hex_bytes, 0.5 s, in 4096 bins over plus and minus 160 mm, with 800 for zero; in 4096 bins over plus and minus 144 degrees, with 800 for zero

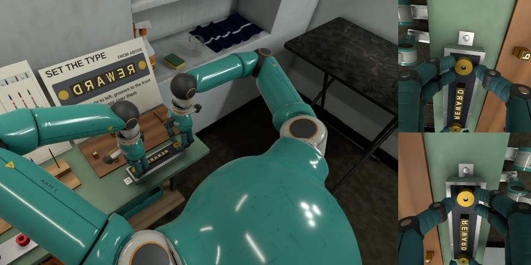R -1 721 563, -4 100 -3, 70 0 -71, 24, tips 0 -21 146, 12 20 147, -12 20 147. L -124 723 459, 3 100 3, -70 0 72, 24, tips 0 21 146, 12 -20 147, -12 -20 147. Base. Camera 1540, 8 76 64, 99 -10 0

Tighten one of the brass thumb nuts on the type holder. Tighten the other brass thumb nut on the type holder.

7F880681D7FD80149BCFB80080080080080080080080080080E7F782480480149BCF5800800800800800800800800800800800800
